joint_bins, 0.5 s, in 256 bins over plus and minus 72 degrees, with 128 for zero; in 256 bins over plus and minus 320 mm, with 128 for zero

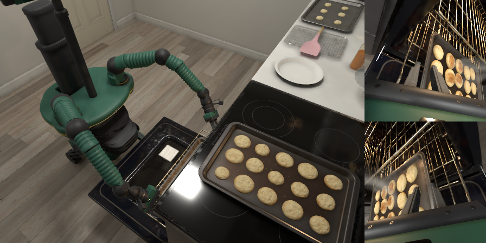R joints 21 67 9 63 63 32 121, 769 -256 214, 65 39 -65, 1 -87 -50, 27. L joints 24 66 15 68 61 27 119, 762 255 213, 66 -37 -65, 2 -86 50, 27. Torso joints 291. Base. Camera 1070 -587 1330, -37 55 -75, 83 55 -1

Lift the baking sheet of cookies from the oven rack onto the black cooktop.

122 143 124 107 125 129 138 63 117 145 120 101 123 134 141 62 128 128 128 128
